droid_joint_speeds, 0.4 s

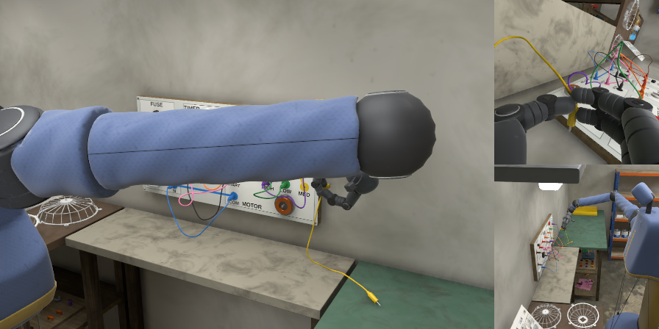R joints 116 73 -126 91 -38 51 36, 776 -477 1068, 19 81 -56, -13 59 80, 0, tips 0 -13 159, 15 2 160, -15 10 161. Torso joints 706. Base. Camera -398 -933 1526, 83 48 -29, 50 -87 -1

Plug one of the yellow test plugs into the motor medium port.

[-0.38, -0.14, 0.19, 0.01, 0.41, -0.08, 0.26, 1.00, 0.000, 0.005, -0.003, 0.000, -0.003, -0.001, 0.000, -0.003, -0.002, 0.000, 0.000, 0.000, 0.000]
